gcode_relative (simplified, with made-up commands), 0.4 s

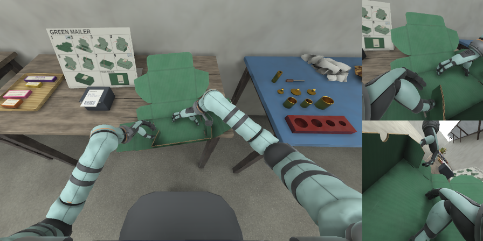R 499 -22 786, 1 3 -100, 18 98 3, 81, tips 13 -22 97, 18 100 98, 3 101 98. L 418 120 834, -1 -72 -70, -97 -16 17, 34, tips 13 -16 104, 17 -63 105, 3 -63 105. Base. Head 0 48. Camera 140 0 1340, 56 0 -83, 0 -100 0

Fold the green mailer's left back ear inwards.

T1 G91 G1 X0.1 Y0.5 Z0.0
T1 M100 (thumb) 0.0 1.1 0.2
T2 G91 G1 X20.3 Y80.1 Z2.2 A-4.1 B-0.6 C0.7 S34.6
